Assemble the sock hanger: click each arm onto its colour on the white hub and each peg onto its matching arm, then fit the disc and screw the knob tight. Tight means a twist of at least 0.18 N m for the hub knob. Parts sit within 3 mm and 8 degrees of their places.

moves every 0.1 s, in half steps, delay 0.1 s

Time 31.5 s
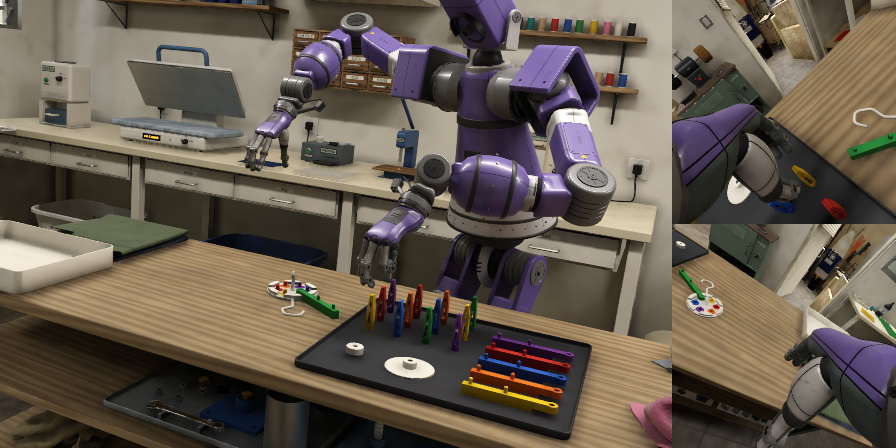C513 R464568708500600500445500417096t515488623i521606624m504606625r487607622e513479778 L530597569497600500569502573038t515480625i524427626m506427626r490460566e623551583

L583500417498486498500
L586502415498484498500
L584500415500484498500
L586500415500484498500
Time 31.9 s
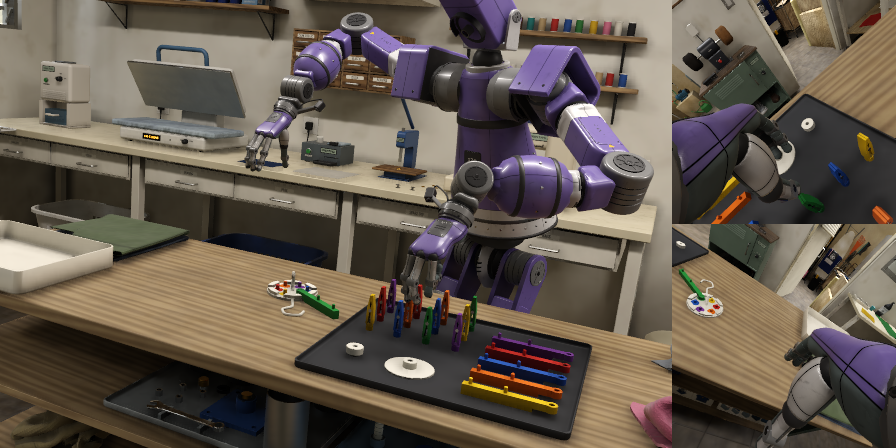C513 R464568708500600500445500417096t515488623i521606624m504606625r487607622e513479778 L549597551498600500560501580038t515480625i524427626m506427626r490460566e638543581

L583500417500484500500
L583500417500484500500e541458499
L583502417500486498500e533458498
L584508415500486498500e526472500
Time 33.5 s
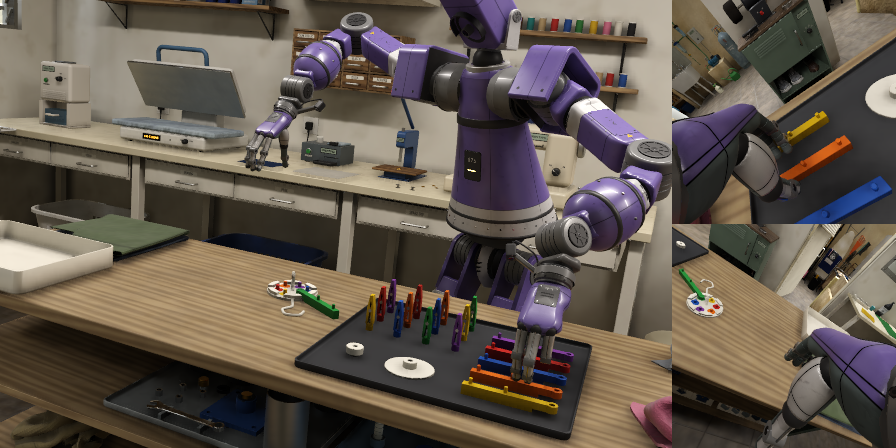C513 R464568708500600500445500417096t515488623i521606624m504606625r487607622e513478778 L586613514500600500540500592034t515478625i524430626m506429626r490460566e650536582

L498526502t500494500i500508500m500506500
L500520500t500495500i500507500m500506500
L500510498t500495500i500508500m500506500
L500506500t500495500i500508500m500506500
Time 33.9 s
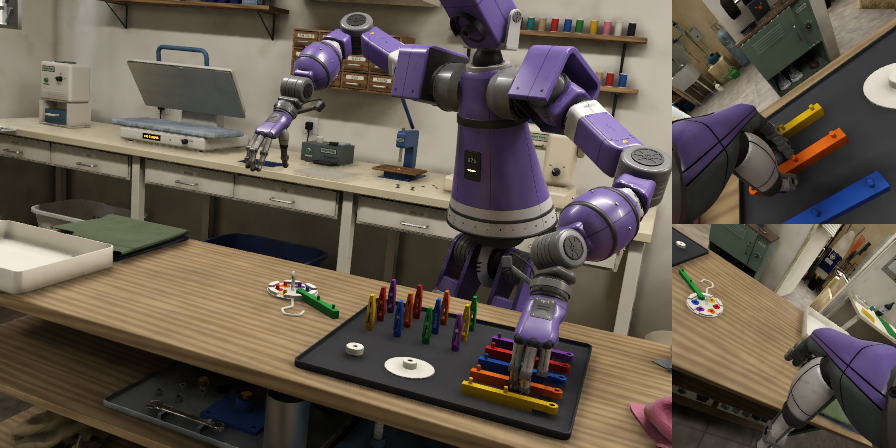C513 R464568708500600500445500417096t515488623i521606624m504606625r487607622e513479778 L585618514500600500540500592018t515470625i524440626m506436626r490460566e647540582

L500502500t500495500i500508499m500506500
Lt500499500i499503499m500506500
Lm500506499
Lt501492498i499506498m500503499
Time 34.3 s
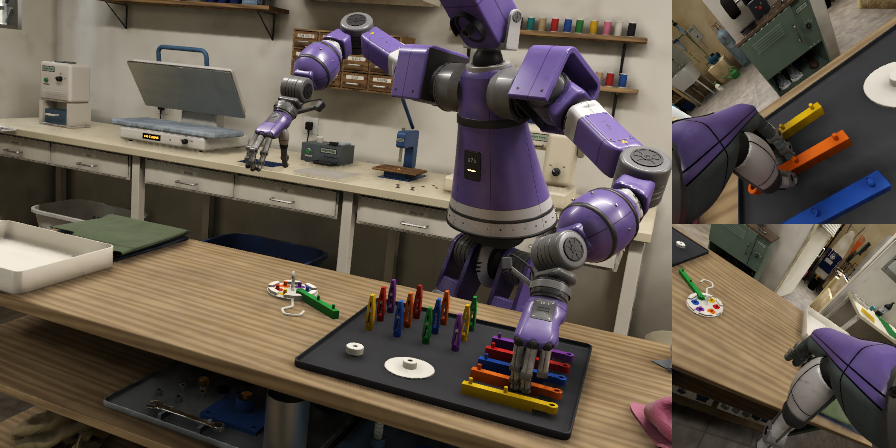C513 R464568708500600500445500417096t515488623i521606624m504606625r487607622e513478778 L585618514500600500540500592012t515470625i524444626m507443626r490460566e647540582

Lt502480494i498511497m499506497r500500498
Lt503471489i497515494m499510494r500500497
Lt503469487i496516493m499512493r500500497
L500494500t504470488r500500497
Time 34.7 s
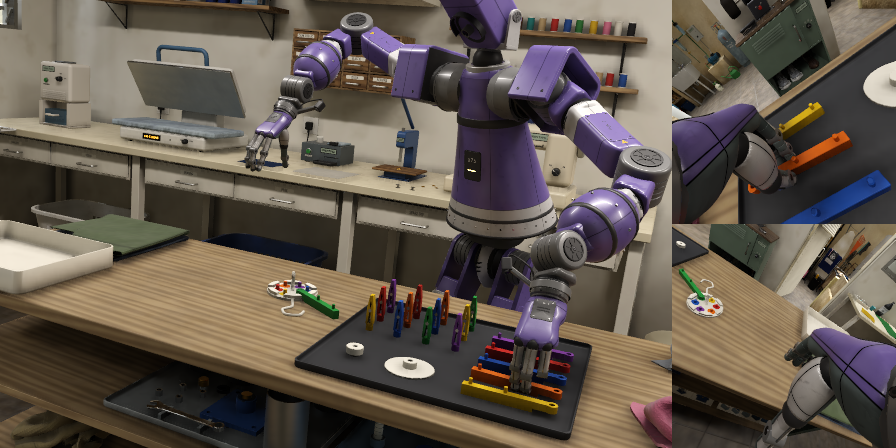C513 R464568708500600500445500417096t515488623i521606624m504606625r487607622e513479778 L586618514500600500540500592008t514468625i525446626m506443626r490460563e647540582

L500486500i495515494m499513493r500500497
L500476500
L500472500r500499497
L500480500
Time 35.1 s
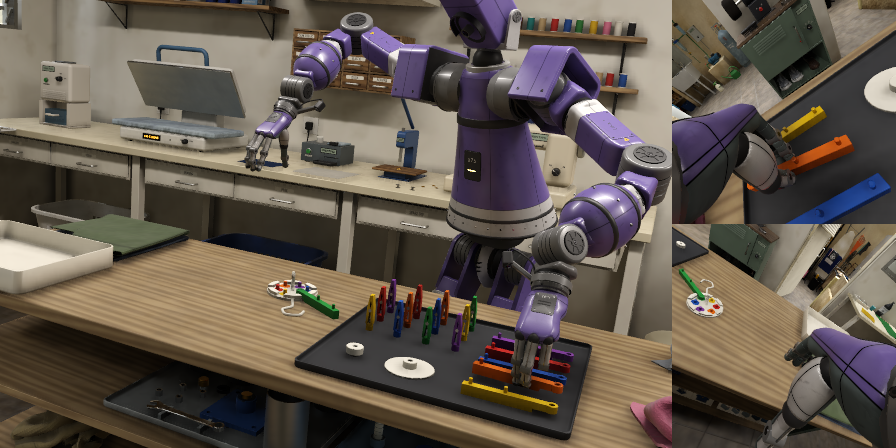C513 R464568708500600500445500417096t515488623i521606624m504606625r487607622e513479778 L585615515500600500540500592008t513467625i523445626m508443625r490460560e648539582

hold
Lt506471488i497516493r500499498
hold
Lr500503500
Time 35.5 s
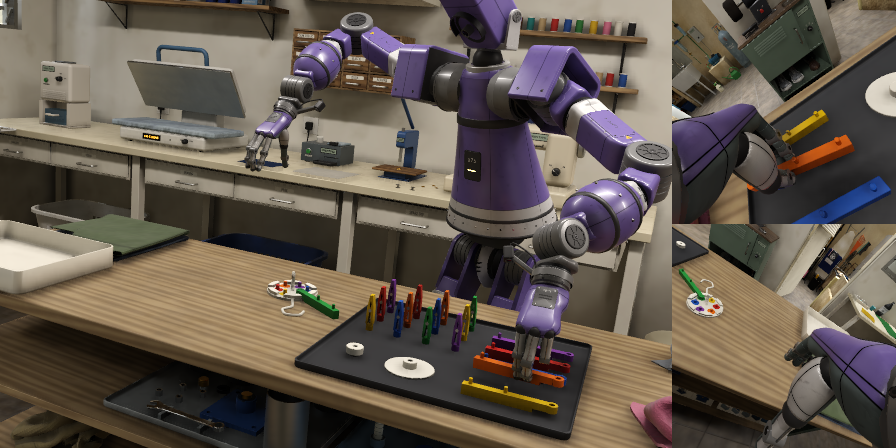C513 R464568708500600500445500417096t515488623i521606624m504606625r487607622e513479778 L586613515500600500540500592008t514467625i524446626m508443625r490458557e649537582

Lr500503501
Lr500503501
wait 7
L500478500
L500454500
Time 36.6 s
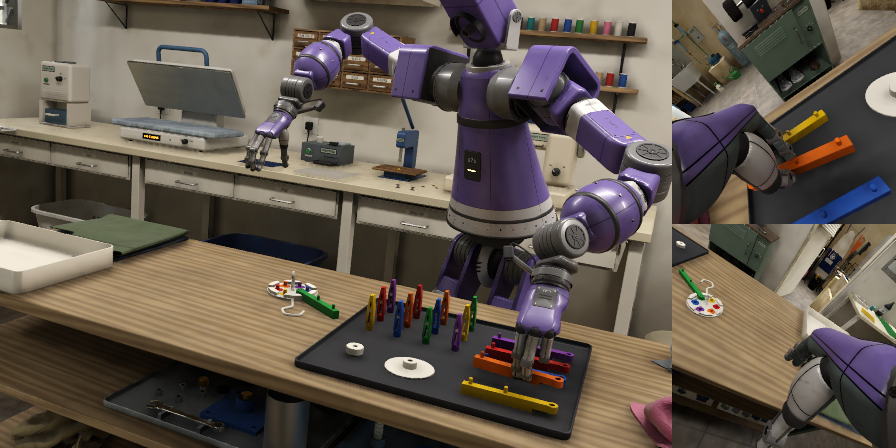C513 R464568708500600500445500417096t515488623i521606624m504606625r487607622e513479778 L585613515500600500540500592008t514467625i525446626m508443625r490462558e649537582

L500438498
L498432502
L487440518500502500500
L470454535500504500500
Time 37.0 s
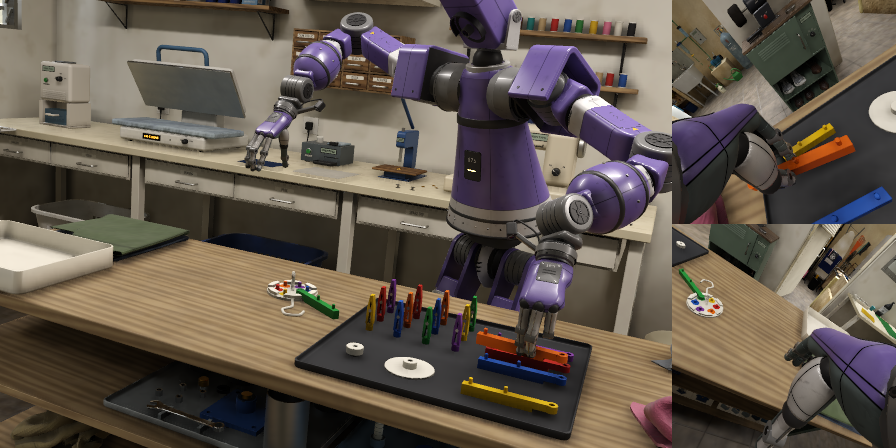C513 R464568708500600500445500417096t515488623i521606624m504606625r487607622e513478778 L585601515500600500540500592008t514467625i525446626m508443625r490462558e652531581

L448474556500506500500
L430488575500508500500
L420498586500508500500e474520496
L418498587500508500500
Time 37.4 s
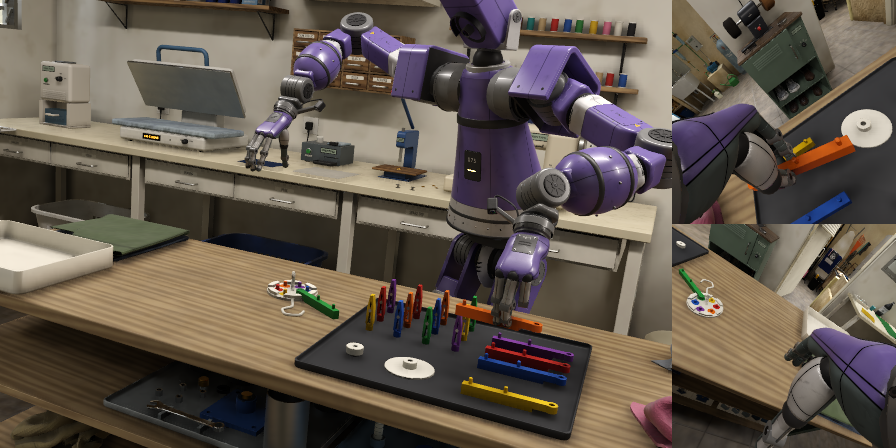C513 R464568708500600500445500417096t515488623i521606624m504606625r487607622e513479778 L575594526500600499543500590008t514467625i525446626m508443625r490462558e652531581

L420500588500508500500
L420502590500510500500
L418500589500510500500
L418500589500510500500
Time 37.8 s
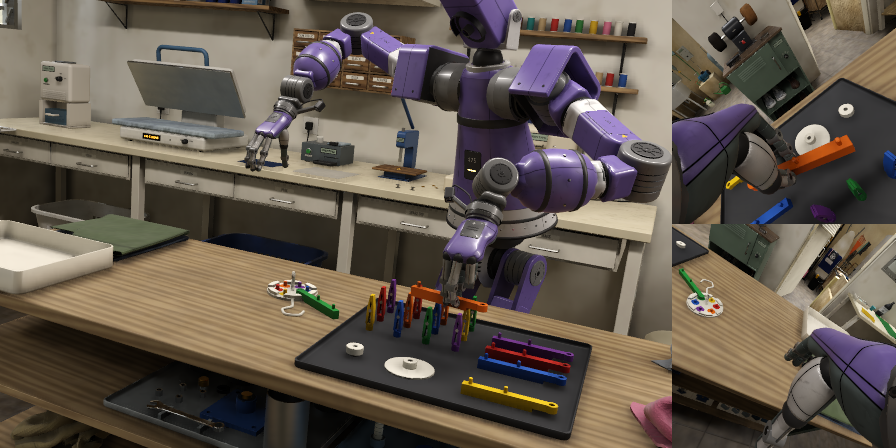C513 R464568708500600500445500417096t515488623i521606624m504606625r487607622e513479778 L557594545500600499549501587008t514467625i525446626m508443625r490462558e644538580

L415500591500510500500
L418500587500508500500e422538507
L420500590500508500500e417534510
L417500591500510500500e412534517
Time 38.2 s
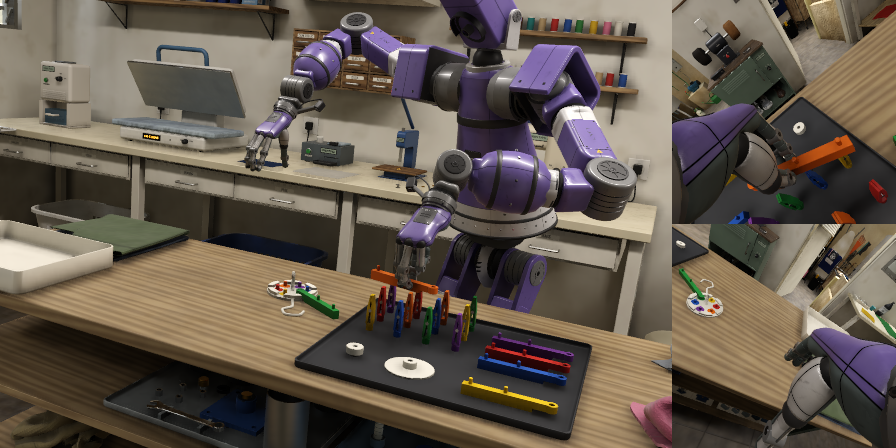C513 R464568708500600500445500417096t515488623i521606624m504606625r487607622e513478778 L539594564500600499555501584008t514467625i525446626m508443625r490462558e629548582

L415498591500510500500e410532525
L417500591500508500500e407528531
L417502591500508500500e406522537
L417500591500510500500e408516541
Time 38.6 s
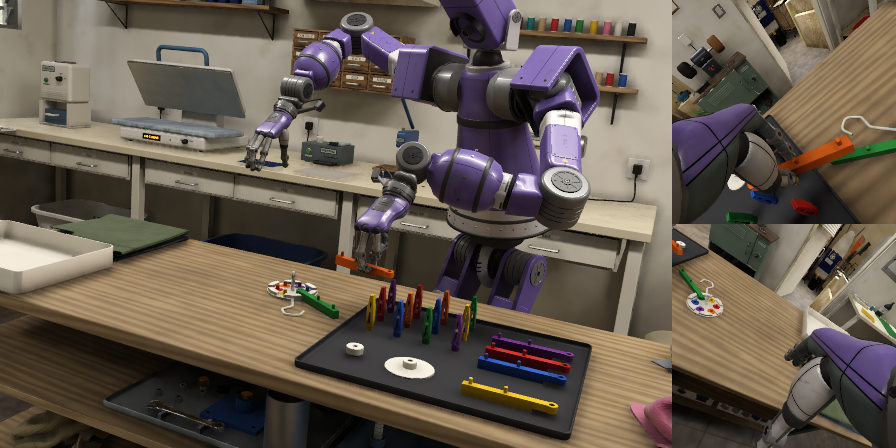C513 R464568708500600500445500417096t515488623i521606624m504606625r487607622e513478778 L521594584500600499560501580008t514467625i525446626m508443625r490462558e610555586

L418498589500510500500e409510545
L418500589500508500500e410508551
L420500590500508500500e413502556
L417500591500510502500e416496561
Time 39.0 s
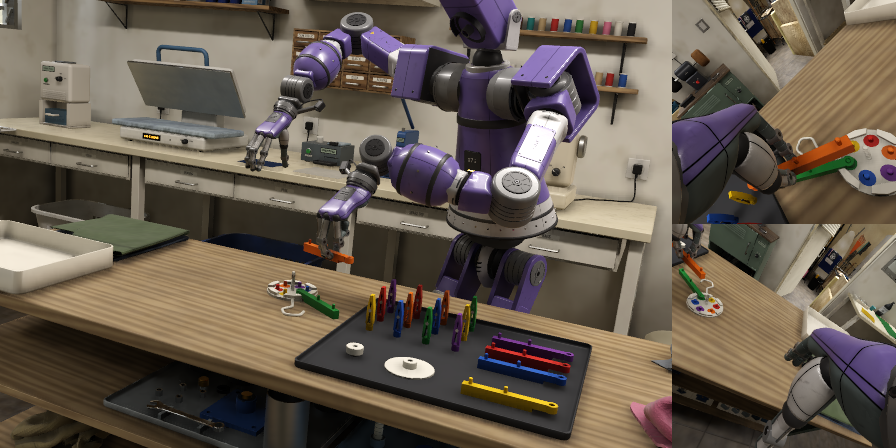C513 R464568708500600500445500417096t515488623i521606624m504606625r487607622e513478778 L503594603501600499565501576008t514467625i525446626m508443625r490462558e590557596

L420500590500510502500e420490563
L420500588500508500500e423486568
L425502582500508500500e430480567
L433508574500508502500e438468554
